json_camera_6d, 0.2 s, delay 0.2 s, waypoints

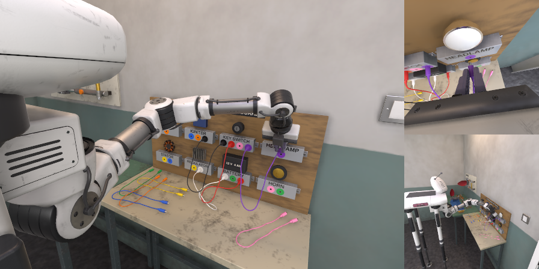R 288 52 757, 26 63 73, 88 16 -46, 11. Base. Camera 563, 3 -95 -30
{"arm": {"position": [0.288, 0.052, 0.757], "rotation": [0.405, -0.761, 0.507, 0.875, 0.162, -0.456], "gripper": 0.011}, "base": [0.000, 0.000, 0.000]}

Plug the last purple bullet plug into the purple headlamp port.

{"arm": {"position": [0.292, 0.074, 0.773], "rotation": [0.405, -0.761, 0.507, 0.875, 0.162, -0.456], "gripper": 0.000}, "base": [0.000, 0.000, 0.000]}
